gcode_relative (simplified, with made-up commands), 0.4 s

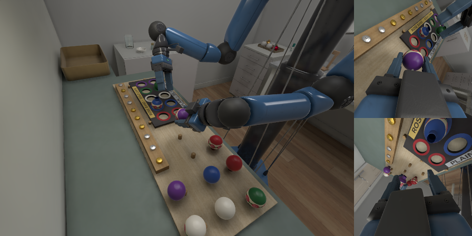R 462 -319 159, 24 55 -80, -81 -34 -47, 75. L 507 -163 135, -7 -78 -62, -86 -27 44, 53. Base. Camera 836 130 511, -53 -53 -66, -74 67 7

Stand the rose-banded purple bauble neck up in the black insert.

T1 G91 G1 X-2.2 Y40.0 Z13.9 A15.1 B-4.0 C-0.6 S75.1
T2 G91 G1 X-3.8 Y1.6 Z19.8 A-14.6 B5.1 C0.7 S47.0
